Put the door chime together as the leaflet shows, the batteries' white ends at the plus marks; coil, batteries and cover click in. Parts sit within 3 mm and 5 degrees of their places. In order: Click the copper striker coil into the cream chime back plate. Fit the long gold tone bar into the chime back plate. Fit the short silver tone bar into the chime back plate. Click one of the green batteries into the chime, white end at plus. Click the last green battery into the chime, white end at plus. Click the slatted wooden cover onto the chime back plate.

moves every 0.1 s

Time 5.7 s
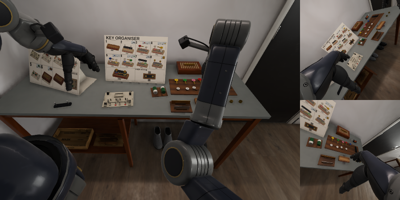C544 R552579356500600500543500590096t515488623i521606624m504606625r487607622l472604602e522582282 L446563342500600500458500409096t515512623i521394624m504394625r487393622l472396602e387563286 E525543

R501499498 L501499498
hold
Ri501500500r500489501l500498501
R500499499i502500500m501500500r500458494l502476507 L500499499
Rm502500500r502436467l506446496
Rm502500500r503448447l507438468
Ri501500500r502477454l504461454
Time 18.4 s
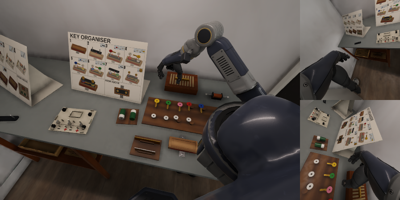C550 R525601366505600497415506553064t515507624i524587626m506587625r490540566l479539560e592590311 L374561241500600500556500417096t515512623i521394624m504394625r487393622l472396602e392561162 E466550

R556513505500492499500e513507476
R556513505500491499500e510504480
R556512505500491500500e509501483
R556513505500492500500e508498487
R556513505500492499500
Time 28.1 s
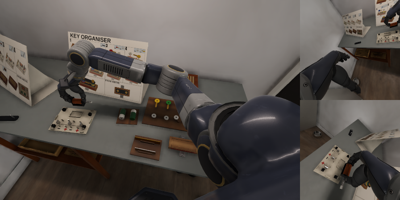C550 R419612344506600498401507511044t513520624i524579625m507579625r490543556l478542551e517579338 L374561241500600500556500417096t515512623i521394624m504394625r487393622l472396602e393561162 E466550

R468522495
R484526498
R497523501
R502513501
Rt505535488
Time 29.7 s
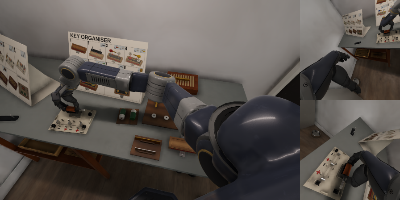C550 R410626344507600499401507512044t514520624i524579625m507579625r490543556l478542551e509583334 L374561241500600500556500417096t515512623i521394624m504394625r487393622l472396602e393561162 E466550

R501514501
R502513500
R502512499
R502510500
hold
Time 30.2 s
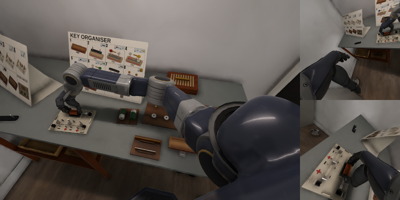C550 R410632344507600499401507513044t514520624i524579625m507579625r490543556l478542551e509587333 L374561241500600500556500417096t515512623i521394624m504394625r487393622l472396602e393561162 E466550

R501503500
R501503500
hold
hold
R502507500
R501511500
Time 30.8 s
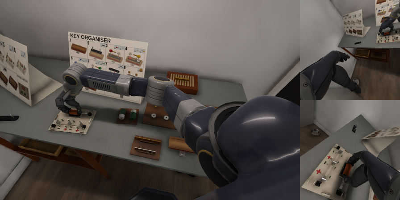C550 R410632344507600499401507513044t514519624i524578625m507579625r490543556l478542551e509587333 L374561241500600500556500417096t515512623i521394624m504394625r487393622l472396602e392561162 E466550

R502514500e501503499
R502517500
R502517500
hold
R503511500500500500500
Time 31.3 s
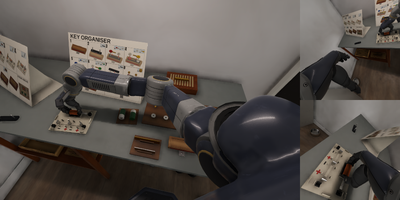C550 R409633345507600499401507514044t514519624i524578625m507578625r490543556l478542551e508586334 L374561242500600500556500417096t515512623i521394624m504394625r487393622l472396602e392562163 E466550

R503505500
R503500500
R503495499
hold
R502495500
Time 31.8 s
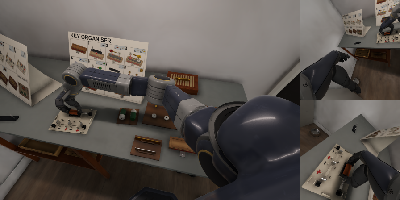C550 R410632344507600499401507514044t514519624i524578625m507578625r490543556l478542551e510586333 L374561241500600500556500417096t515512623i521394624m504394625r487393622l472396602e393561162 E466550

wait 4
R501498499
hold
R501498499
hold
hold
R501501499t502519496i499491499m500491498
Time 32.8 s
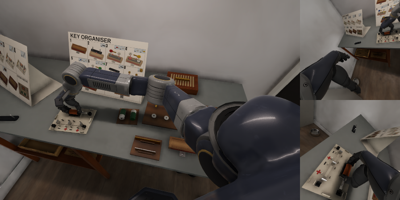C550 R410631344507600499401507514044t514519624i524578625m507578625r490543556l478542551e510586333 L374561241500600500556500417096t515512623i521394624m504394625r487393622l472396602e393561162 E466550

R501504499t501500500i500499500m500499500
Rt500498500i500502500m500501500
Rt500498500i500503500m500503500
R502500500t500497500i500504500m500504500
Rt500492500i500506500m500506500r500499502l500499501
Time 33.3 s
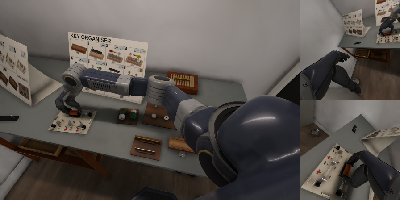C550 R410632344507600499401507513050t514516624i524581626m507581625r490543556l478542551e509586333 L374561241500600500556500417096t515512623i521394624m504394625r487393622l472396602e393561162 E466550

Rt501492500i500503500m500504500r500498504l501498505
R501498500t501496500m499500500r500499503l500499504
R502486500500499500500t501500500m500498500r500499506l501498504
R504472498500496500500t500502500m500498500l500499504
R515465494499490501500i500499500r500499505l501499504
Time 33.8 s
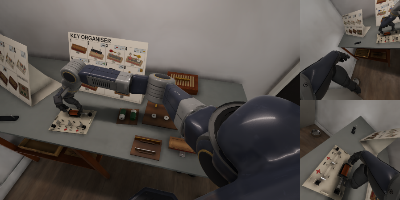C550 R410626344507600500401507511059t515510624i524584626m507583625r490541563l478539556e510584334 L374561241500600500556500417096t515512623i521394624m504394625r487393622l472396602e393561162 E466550

R529467489499484501500e523493511
R542478484499480502500r500500502e533502510
R550492481498477502500l500500501e539512506
R553499479498476501500r500500501
R553500479498476501500
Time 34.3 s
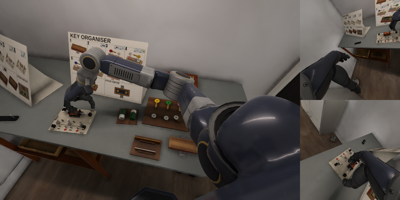C550 R432617335504600500404503473057t515511624i524583626m507583625r490540566l479539559e528587338 L374561241500600500556500417096t515512623i521394624m504394625r487393622l472396602e393561162 E466550

R553500478498476501500
R553501478498476501500
R553500479498476501500e533511493
R553500479498476501500e532509492
R553501479498476501500e530510490
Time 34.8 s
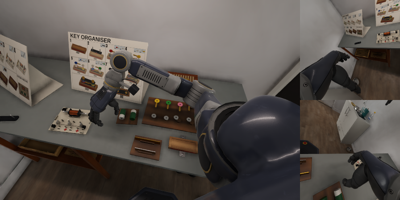C550 R461617323501600499425500433057t515511624i524583626m507583625r490540566l478539559e548595334 L374561241500600500556500417096t515512623i521394624m504394625r487393622l472396602e393561162 E466550

R553500479498476501500e528510488
R553500479498476501500e528507488
R552501479498477501500e533495492
R550501479498477500500e537481496
R546503481498478500500e536474497
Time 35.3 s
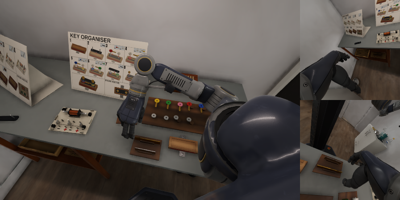C550 R489617312499600496462496408057t515511624i524583626m507583625r490540566l478539559e566595329 L374561241500600500556500417096t515512623i521394624m504394625r487393622l472396602e393561162 E466550

R531510488498483501500e523477499
R515515494498488500500e510486502
R505510498499493500500e502493502
R501503499
hold
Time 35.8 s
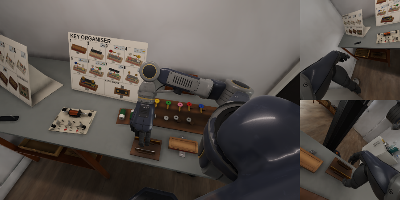C550 R497622309498600494481494402057t515511624i524583626m507583625r490540566l478539559e573588329 L374561241500600500556500417096t515512623i521394624m504394625r487393622l472396602e393562162 E466550

hold
hold
R501500500
R501501500t500509500i500492500m500492500
R501503500t500513500i500488500m500488500
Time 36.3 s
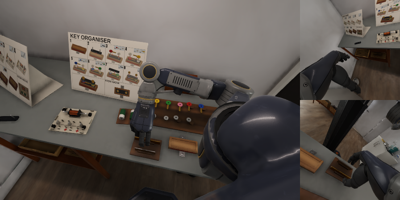C550 R498622309499600494481494402050t515514624i524579626m507579625r490540566l478539559e573588328 L374561241500600500556500417096t515512623i521394624m504394625r487393622l472396602e393562162 E466550

R501504500i500488500m500488500
R501504500t500510500i500487500m500488500
R501504500t500509500i500494500m500495500
R500504500i500494500m500495500
R500504500t500503500m500497500
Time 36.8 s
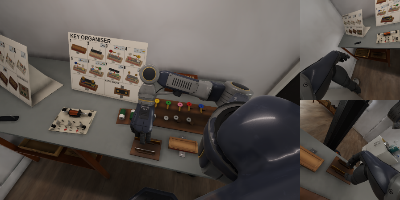C550 R497625309499600494481494402021t515529624i524565626m507566625r490540566l478539559e573589328 L374561241500600500556500417096t515512623i521394624m504394625r487393622l472396602e393562162 E466550

R501504499500500499500i500497499m500498499
R501504499t501510497i499493498m499494498r500500498l501501499
R501504500500501500500t500503499i500498499m500498499r500500499l501500500
R501508500t501509498i499496499m500495499r500500498l500500498
R501515500t500494501i500503501m500502501r500500501l500500501
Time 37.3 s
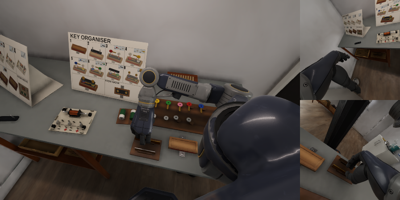C550 R497629309499600494480494402009t516536623i523560624m506560624r490540565l479539558e573591327 L374561241500600500556500417096t515512623i521394624m504394625r487393622l472396602e393562162 E466550

R501518500t500501500i500500501m500499500r500500501l500501500
R501516499t499494502i501503501m500503501l500500501e501504498
R501510499m500502501e501501499
R501504500i500502500
Rt500499500
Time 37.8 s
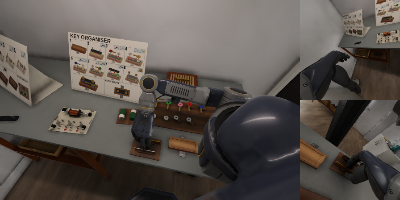C550 R498635309499600494480494402018t515530624i524563625m506563625r490540566l478539559e573593325 L374561241500600500556500417096t515512623i521394624m504394625r487393622l472396602e392561162 E466550

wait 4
R501500499
hold
hold
Rt500504500i500496500m500496500
Rt500505500m500495500
Ri500495500m500495500
Rt500504500i500495500m500495500
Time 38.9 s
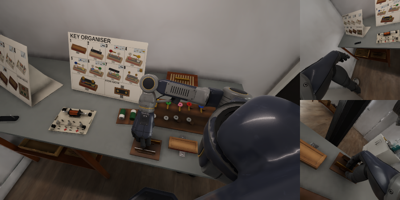C550 R498635309499600494480494402009t515535624i524559625m506558625r490540566l478539559e573593325 L374561241500600500556500417096t515512623i521394624m504394625r487393622l472396602e393561162 E466550

Rt500504500i500495500m500495500
Rt500504500i500495500m500495500
Rt500504500i500495500m500495500
Rt500504500i500495500m500499499
Rt500501500i500499500m500498499
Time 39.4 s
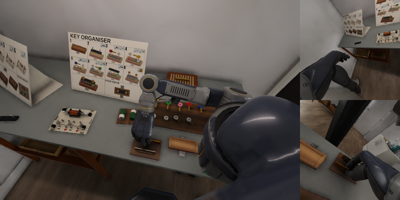C550 R498634309499600494480494402000t515538625i524553626m506555626r490540566l478539559e573593326 L374561241500600500556500417096t515512623i521394624m504394625r487393622l472396602e393561162 E466550

Rt501505498i499498499m500496498r500500499
Rt501509496i498496497m500494497r500500497l501500497
Rt501511496i498494497m499493497
Rr500500497
Rm499493497r500500497l501501498
R500500500l501501498
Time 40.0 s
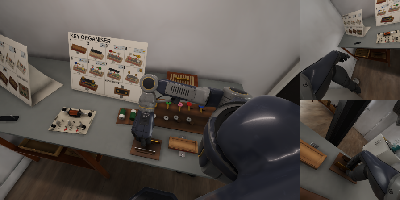C550 R497635309499600494480494402000t515540624i523553625m506554626r490540561l479540555e573593325 L374561241500600500556500417096t515512623i521394624m504394625r487393622l472396602e392561162 E466550

Rr500500497l500500498
Rr500500497l500500498
hold
Rr500501497l500501498
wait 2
R501498500r500501499l500501499
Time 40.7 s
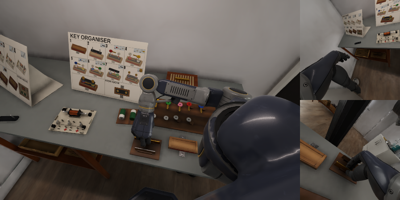C550 R497635309499600494480494402000t515540624i523553625m506554626r490541557l479541552e573593326 L374561241500600500556500417096t515512623i521394624m504394625r487393622l472396602e392561162 E466550

R501496500
R501494499
R501493499r499501499
R501493499
R501493499
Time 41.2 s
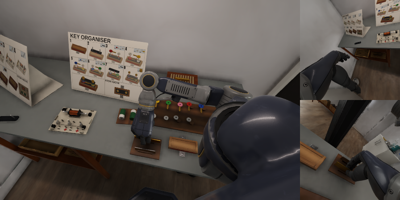C550 R497631309499600494480494402000t515540624i523553625m506553626r490542556l478542551e573592326 L374561241500600500556500417096t515512623i521394624m504394625r487393622l472396602e392561162 E466550

hold
hold
hold
R500488499500501500500
R498476500500503500500
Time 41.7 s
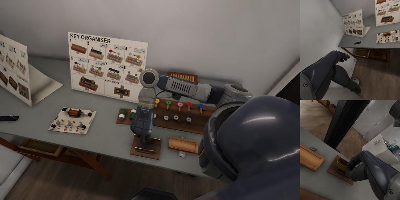C550 R497627309499600494478494403000t515540624i523553625m506553626r490542556l478542551e573591327 L374561241500600500556500417096t515512623i521394624m504394625r487393622l472396602e392561162 E466550

R489468503500507500500e494486511
R478465506500512500500e488483515
R464476509500516500500e480486517
R454490512500519500500
R450496514500519500500
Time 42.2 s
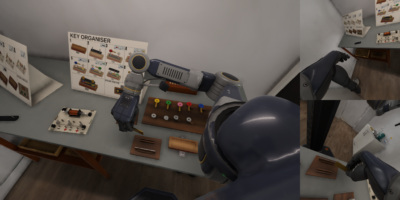C550 R479615314498600494452494412000t515540624i523553625m506553626r490542556l478542551e564584335 L374561241500600500556500417096t515512623i521394624m504394625r487393622l472396602e393561162 E466550

R449499514500519501500
R449500514501520501500e470495510
R449500514501520501500e470491510
R449501514500519501500
R449501514500519501500
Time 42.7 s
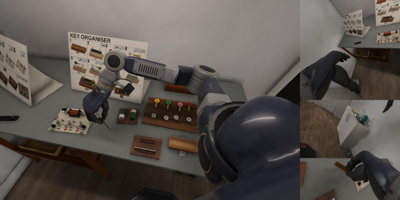C550 R450615322496600495424494435000t515540624i523553625m506553626r490542556l478542551e546581340 L374561241500600500556500417096t515512623i521394624m504394625r487393622l472396602e393561162 E466550

R449500514501520501500
R449500514501520501500e466489503
R449500514501520501500
R450501515501520501500
R450501515501519501500
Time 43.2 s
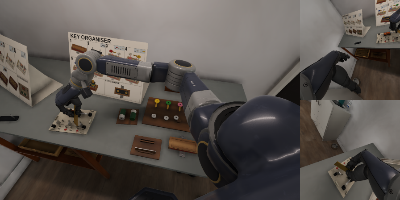C550 R421615330495600496406494468000t515540624i523553625m506553626r490542556l478542551e526576341 L374561241500600500556500417096t515512623i521394624m504394625r487393622l472396602e393562162 E466550

R449500514501519500500e458487493
R449500514501520500500e457484490
R451502514502520501500
R458511513502518501500
R468521510501516501500
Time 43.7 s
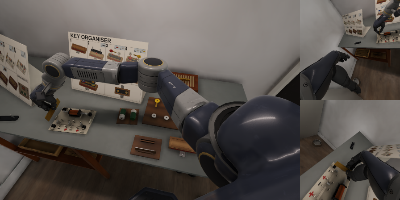C550 R394618337494600499400494503000t515540624i523553625m506553626r490542556l478542551e503570335 L374561241500600500556500417096t515512623i521394624m504394625r487393622l472396602e393561162 E466550

R483525506501511501500
R496522503501506500500
R502513502501503500500
hold
R502500500
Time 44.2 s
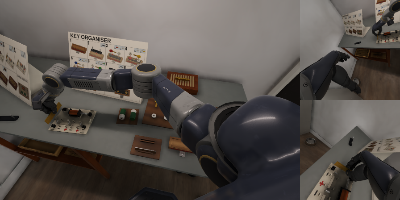C550 R391625338494600500401494511000t515540624i523553625m506553626r490542556l478542551e498573331 L374561241500600500556500417096t515512623i521394624m504394625r487393622l472396602e393561162 E466550

hold
R502500500501500501500
R503503501502500504500
R504507501503500506500
R504510500502500505500e508506503
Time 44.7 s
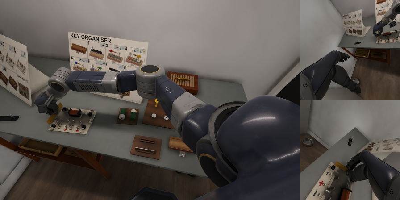C550 R392628339488599503401488511000t515540624i523553625m506553626r490542556l478542551e501575333 L374561241500600500556500417096t515512623i521394624m504394625r487393622l472396602e393561162 E466550

R503510499
hold
R501501500
R501499500
hold
Rt500510497i500495499r500501500
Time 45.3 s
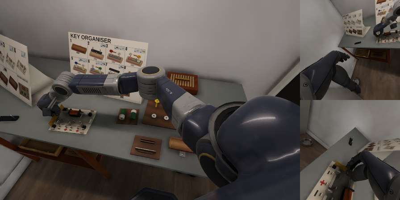C550 R392631338487599503401487511000t515540624i523553625m506553626r490542556l478542551e502577333 L374561241500600500556500417096t515512623i521394624m504394625r487393622l472396602e393562162 E466550

hold
hold
R502499500
hold
hold
hold
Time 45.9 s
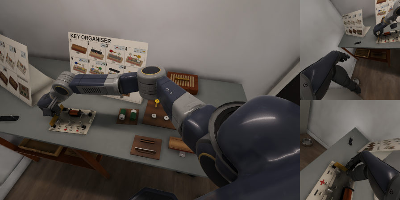C550 R392631339487599503401487511000t515540624i524552626m506553626r490543556l478542551e502577333 L374561241500600500556500417096t515512623i521394624m504394625r487393622l472396602e393562162 E466550

R501499500500503501500
R500500501499505501500
R501502500499503500500
R501503499
R501504499
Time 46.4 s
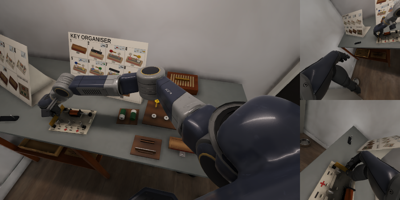C550 R392632339487599503402487515000t515540624i524552626m506553626r490543556l478542551e502577333 L374561241500600500556500417096t515512623i521394624m504394625r487393622l472396602e393562162 E466550

R502504500
R502504500
R502503501
R502503500
hold
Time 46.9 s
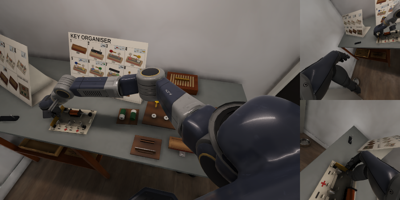C550 R391633339487599503402486515000t515540624i524552626m506553625r490543556l478542551e502578333 L374561241500600500556500417096t515512623i521394624m504394625r487393622l472396602e393562162 E466550

hold
Rt500505498i499498499m500497499
R501499500t500501500i500500501m500499500
Rt500499500i500502500m500501500
Rt500497500i500503500m500503500
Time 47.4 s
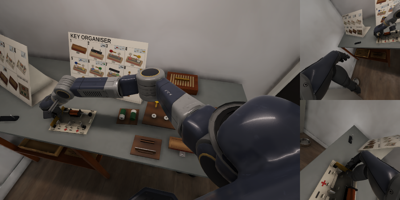C550 R391634339487599503402487515000t515538625i524553626m506554626r490543556l478542551e502578332 L374561241500600500556500417096t515512623i521394624m504394625r487393622l472396602e393562162 E466550

Rt500496499i500504499m500504499
Rt500494500i500507500m500507500r500499502l500499501
Rt500496500i500506500m500505500r500500504l500498504
Rm500503500r500499504l500499503
Rr500497504l501499505
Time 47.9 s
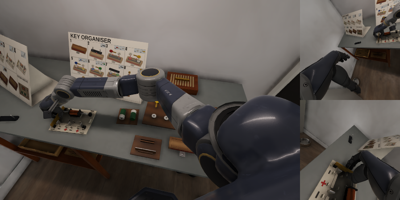C550 R392634339487599503402487515013t515533624i524561626m506561626r490542560l478540554e502578332 L374561241500600500556500417096t515512623i521394624m504394625r487393622l472396602e393562162 E466550

Rr500498504l501499504
Rr500498504l501499504
Rr500500502
Rr500500502
Rl500500501
Rr500500502
R502498500
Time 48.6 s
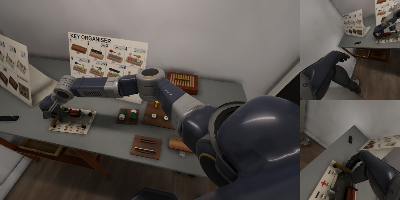C550 R392634339487599503402487515013t515533624i524561626m506561625r490540565l478539560e502578332 L374561241500600500556500417096t515512623i521394624m504394625r487393622l472396602e393562162 E466550

R501497500
hold
hold
R502499499
hold
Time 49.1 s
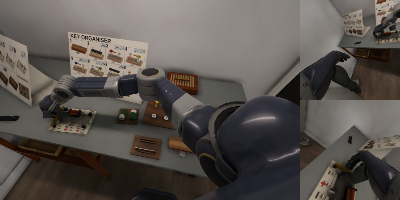C550 R392633339487599503402487515013t515533624i524561626m506561625r490540566l478539560e502578332 L374561241500600500556500417096t515512623i521394624m504394625r487393622l472396602e393562162 E466550

hold
R502487500500499500500t500498500i499502500m500503500
R504473499500497500500
R515464494500491500500t500498500e513485511
R528464489500486499500e524488514
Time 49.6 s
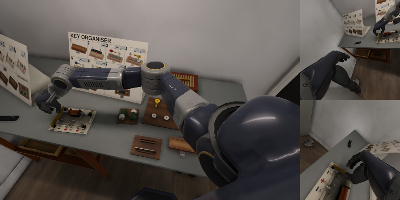C550 R396621337487599502401487506017t515531624i523563626m506564626r490540566l478539560e505574335 L374561241500600500556500417096t515512623i521394624m504394625r487393622l472396602e393561162 E466550

R542476485500482499500e535497515
R551489480500479499500e542506513
R555498478500478499500e542512509
R555500478500479499500e542511506
R555500478500479498500
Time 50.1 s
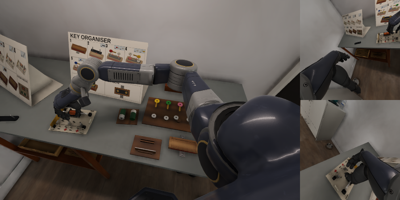C550 R424617326488599499406489468018t515531624i523563626m506564626r490540566l478539560e528576341 L374561241500600500556500417096t515512623i521394624m504394625r487393622l472396602e393561162 E466550

R555500478500478498500
R555500479500478499500
R555501479500478499500e535508496
R555501478500479498500
R555500478500479498500
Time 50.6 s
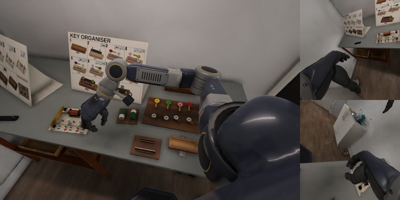C550 R453617315491600496426491433018t515531624i523563626m506564626r490540566l478539560e549582340 L374561241500600500556500417096t515512623i521394624m504394625r487393622l472396602e393561162 E466550

R555500478500478498500e530507491
R555500478500478498500e529503491
R555501478500478498500e529502490
R555501478500479498500e528502488
R553501479500479498500e527500488
